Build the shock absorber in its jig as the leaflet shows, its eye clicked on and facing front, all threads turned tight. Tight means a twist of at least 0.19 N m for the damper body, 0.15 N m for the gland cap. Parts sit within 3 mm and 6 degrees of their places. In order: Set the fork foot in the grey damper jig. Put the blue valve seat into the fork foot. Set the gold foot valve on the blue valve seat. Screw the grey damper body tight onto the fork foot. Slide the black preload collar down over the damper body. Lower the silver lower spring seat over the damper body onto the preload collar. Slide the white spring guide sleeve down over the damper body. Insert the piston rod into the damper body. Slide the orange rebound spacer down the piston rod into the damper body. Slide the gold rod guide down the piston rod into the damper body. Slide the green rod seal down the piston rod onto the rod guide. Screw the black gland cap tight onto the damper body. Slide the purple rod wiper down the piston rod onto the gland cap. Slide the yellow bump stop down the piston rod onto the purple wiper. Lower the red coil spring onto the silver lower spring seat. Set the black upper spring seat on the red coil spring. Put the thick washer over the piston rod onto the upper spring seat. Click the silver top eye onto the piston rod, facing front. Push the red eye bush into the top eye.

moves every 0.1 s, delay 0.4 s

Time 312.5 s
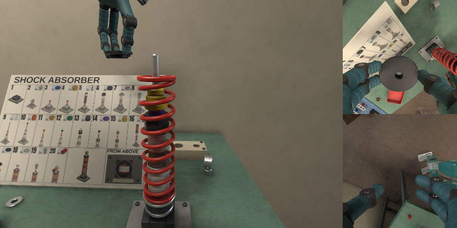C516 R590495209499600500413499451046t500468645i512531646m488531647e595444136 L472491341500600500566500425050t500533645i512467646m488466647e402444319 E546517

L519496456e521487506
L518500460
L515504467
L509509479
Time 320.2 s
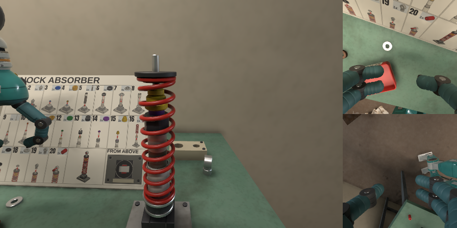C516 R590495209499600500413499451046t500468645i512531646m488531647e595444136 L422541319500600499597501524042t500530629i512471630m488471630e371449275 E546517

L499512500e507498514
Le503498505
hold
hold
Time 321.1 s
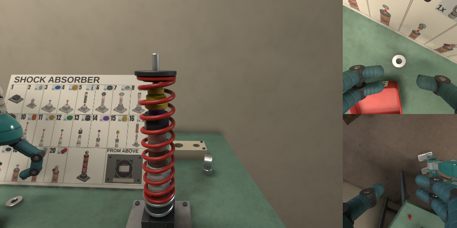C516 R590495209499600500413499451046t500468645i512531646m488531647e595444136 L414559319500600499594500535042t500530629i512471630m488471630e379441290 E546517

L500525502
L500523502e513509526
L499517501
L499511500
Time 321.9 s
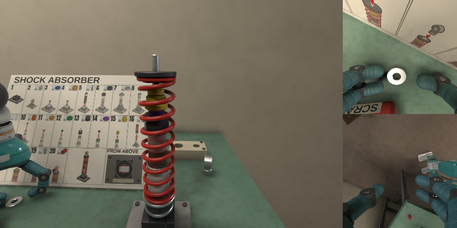C517 R590495209499600500413499451046t500468645i512531646m488531647e595444136 L414572321501600500593499536042t500530629i512471630m488471630e385446303 E546517

Lt500495501i500503501m500503501
L500501500i500504501m500504501
L500500500
Lt500497500i500505500m500505500
Li500505500m500505500
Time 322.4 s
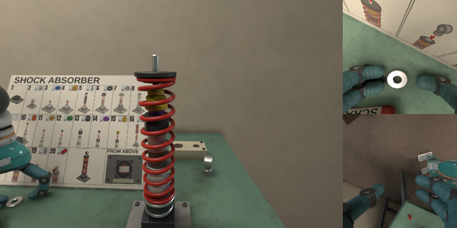C516 R590496209499600500413499451046t500468645i512531646m488531647e595444136 L414573321500600500593500536042t500530629i512472630m488472630e385447305 E546517

Lt500498500i500505500m500505500
Lt500497500i500505500m500505500
Lt500497500i500505500m500505500
Lt500496500i500505500m500505500
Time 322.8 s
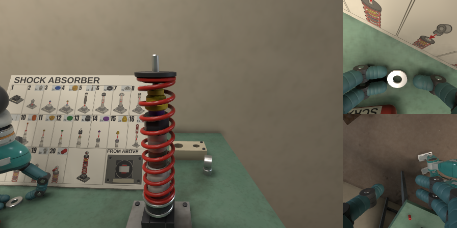C516 R590496209499600500413499451046t500468645i512531646m488531647e595444136 L414573321501600500593499536032t500525630i512476630m488476630e385447304 E546517

Lt500496500i500505500m500505500
L500501500t500496500i500505500m500505500
Lt500500499i500501500m500501500
Lt500498499i500501499m500502499
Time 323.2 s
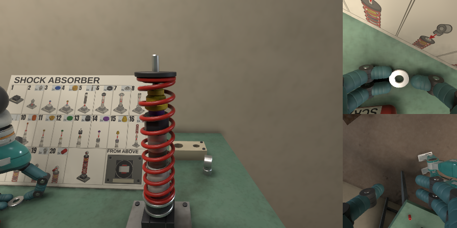C516 R590496209499600500413499451046t500468645i512531646m488531647e595444136 L414573321501600500593499536023t500522629i512482630m488482630e385447305 E546517

L500501500t500498498
Lt500496499i500503499m500503499
hold
hold
L501494500
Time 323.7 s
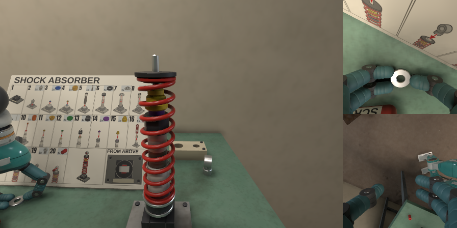C516 R590496209499600500413499451046t500468645i512531646m488531647e595444136 L414573321500600500593499536020t500521629i512484630m488484630e385447304 E546517

L501486501
L503473502500501500500
L507462504500502500500
L515456507500503500500
L522454510500503499500e491491474
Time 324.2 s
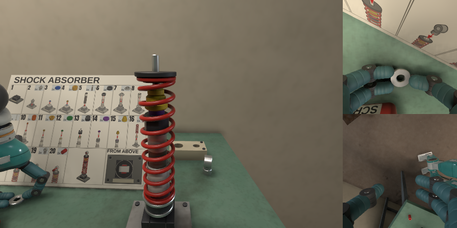C517 R590496209499600500413499451046t500468645i512531646m488531647e595444136 L414571321500600500593499536019t500520630i512485631m488485631e385446304 E546517

L524454512500504499500e492496479
L525455513500504499500e494499486
L526455513500504499500e496500494
L527457514500505499500e499502501
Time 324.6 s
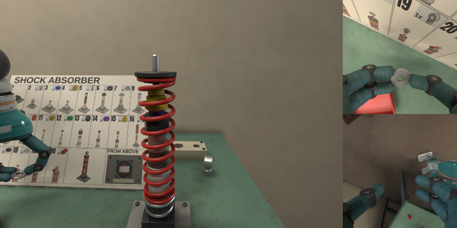C516 R590496209499600500413499451046t500468645i512531646m488531647e595444136 L419555323501600501594499533019t500520630i512485631m488485631e381440293 E546517

L530460516501505498500e502505510
L534464517500505498500e506507519
L537465516500506498500e509507525
L540468511500507498500e512507527
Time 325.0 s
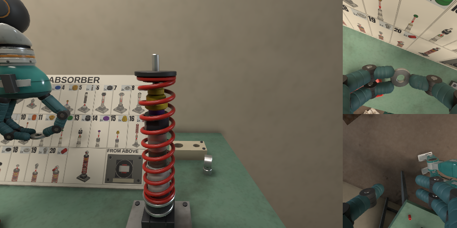C516 R590495209499600500413499451046t500468645i512531646m488531647e595444136 L430534328503600501596497527019t500520630i512485631m488485631e378439286 E546517

L541467502501507498500e513506525
L540468494500507498500e514506525
L540467492500507498500
L541467491500507497500
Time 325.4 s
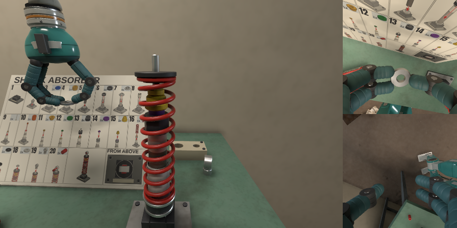C517 R590496209499600500413499451046t500468645i512531646m488531647e595444136 L445518335505600501598495518019t500520630i512485631m488485631e381441293 E546517

L540468487500507497500
L537468481500508498500
L534470474500507498500
L531474467499506498500
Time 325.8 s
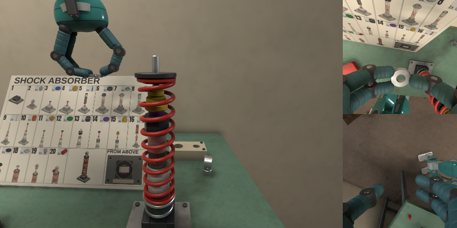C516 R590496209499600500413499451046t500468645i512531646m488531647e595444136 L463503333508600501599492508019t500520630i512485631m488485631e387444304 E546517

L530484462499507498500
L531496461499508498500
L529507464499507497500
L525513469499506497500
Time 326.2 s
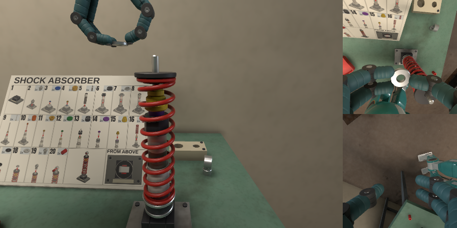C516 R590496209499600500413499451046t500468645i512531646m488531647e595444136 L477491325511599501599489498019t500520630i512485631m488485631e397445316 E546517

L516515480
L507513491e508501505
L501508497e501499501
Le499499499
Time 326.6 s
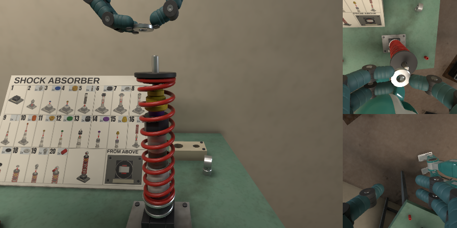C516 R590496209499600500413499451046t500468645i512531646m488531647e595444136 L492489306515599498598485486019t500520630i512485631m488485631e410445324 E546517

hold
hold
L500501504
L499502508500501501500
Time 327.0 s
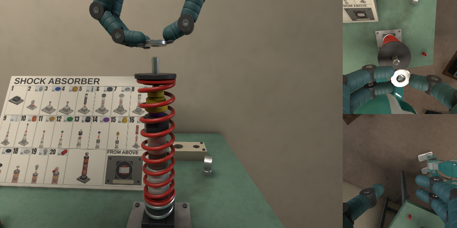C516 R590496209499600500413499451046t500468645i512531646m488531647e595444136 L495494302515599498598484485019t500520630i512485631m488485631e416447327 E546517

L499504509
L499505508500500501500
L499506505
L500506503
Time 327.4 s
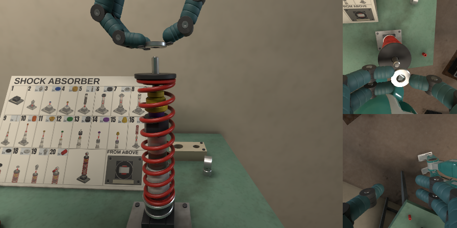C516 R590496209499600500413499451046t500468645i512531646m488531647e595444136 L495494304515599497598485485019t500520630i512485631m488485631e415447327 E546517

L500506501
L500505500
L500503500
hold
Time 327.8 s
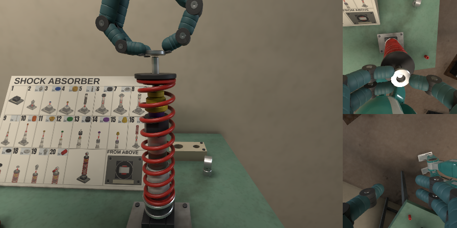C516 R590496209499600500413499451046t500468645i512531646m488531647e595444136 L495496306514599497598486484019t500521630i512485631m488485631e414447327 E546517

hold
L500504499
L500508499
L499509499
